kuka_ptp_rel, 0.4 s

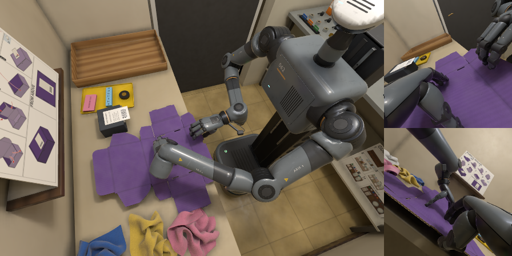R joints 12 38 -70 123 -49 -75 84, 446 -26 49, 59 1 -81, 81 5 59, 38, tips 16 14 124, 26 70 124, 6 69 125, -15 69 121. L joints 50 22 -37 71 83 -78 -39, 588 -5 20, -24 -9 -97, -15 99 -6, 96, tips 18 16 121, 29 -106 123, 6 -107 124, -18 -107 121. Torso joints 608. Base. Camera 617 345 857, -17 -46 -87, -96 29 4

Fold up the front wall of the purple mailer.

R: PTP_REL {A1 3.47, A2 -1.98, A3 3.59, A4 0.18, A5 6.18, A6 -0.75, A7 -4.57}
R: GRIP(4.3)
R: SET_thumb({thumb_x 2.1, thumb_y 26.1, thumb_z -6.3})
R: SET_index({index_x -1.4, index_y -11.9, index_z -3.1})
R: SET_middle({middle_x 0.0, middle_y -6.3, middle_z -2.0})
R: SET_ring({ring_x 0.2, ring_y -2.7, ring_z 0.0})
L: PTP_REL {A1 0.09, A2 -0.12, A3 -0.04, A4 -0.29, A5 0.00, A6 0.03, A7 -0.12}
L: GRIP(90.7)
L: SET_thumb({thumb_x -0.9, thumb_y -2.1, thumb_z 0.3})
